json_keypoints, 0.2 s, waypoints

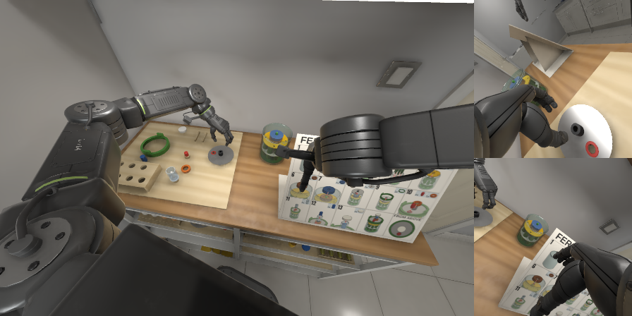R 402 -28 1106, 0 0 -100, 100 0 0, 81, tips 13 -10 103, 18 89 104, 3 90 105, -11 90 102, -24 88 86. L 543 293 961, 0 -1 -100, -6 100 -1, 43, tips 12 -11 105, 20 -67 105, 5 -68 105, -9 -34 56, -18 -33 50. Base. Head 24 49. Camera 125 33 1422, 59 26 -76, 41 -91 0
{"right": {"points": [402.0, -28.3, 1225.5, 351.4, -28.4, 1105.7, 452.0, -28.5, 1105.4], "thumb": [12.5, -10.4, 103.3], "index": [17.7, 89.0, 104.3], "middle": [3.3, 89.6, 105.3], "ring": [-10.5, 89.9, 102.2], "little": [-23.7, 87.9, 85.7]}, "left": {"points": [542.9, 293.6, 1080.5, 541.2, 324.3, 960.3, 544.8, 261.2, 960.7], "thumb": [12.4, -11.4, 104.5], "index": [19.7, -66.8, 105.4], "middle": [4.9, -67.5, 105.0], "ring": [-8.6, -33.5, 55.6], "little": [-18.3, -32.9, 49.7]}, "base": [0.0, 0.0, 0.000], "head": [0.419, 0.860]}

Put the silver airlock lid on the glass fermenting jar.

{"right": {"points": [401.9, -29.5, 1226.0, 351.3, -29.4, 1106.1, 451.9, -29.5, 1105.9]}, "left": {"points": [539.2, 300.8, 1054.4, 538.4, 332.2, 934.3, 539.8, 268.6, 934.6], "thumb": [12.5, -10.8, 104.5], "index": [20.5, -67.1, 105.4], "middle": [4.6, -67.2, 105.0], "ring": [-8.7, -34.0, 55.2], "little": [-17.5, -32.8, 49.0]}, "base": [0.0, 0.1, 0.000], "head": [0.426, 0.859]}
